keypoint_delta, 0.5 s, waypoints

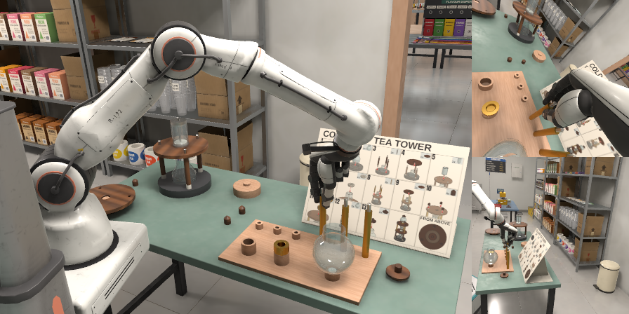R 207 571 1021, 1 100 1, -17 -1 98, 6, tips 22 53 176, 34 82 178, 9 78 178, -14 58 85, -30 57 76. Camera 731, -2 39 92, 100 5 0

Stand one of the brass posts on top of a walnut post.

R467462541498501506500501494t502515495i498491497m500494497r499503495l500502496
